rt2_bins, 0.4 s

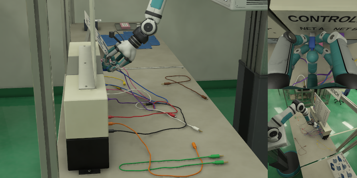R 714 238 174, 71 1 -70, -56 -60 -58, 23, tips 0 -25 147, 24 -8 146, 9 8 143, 13 -17 93, -12 -6 144. Base. Camera 815 1959 716, -12 -93 -35, -99 12 0

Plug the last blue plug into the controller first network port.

0 131 128 128 128 128 128 243 128 128 128 128 128 128 128 128 128 128 128 128 128 128 128 128 128 128
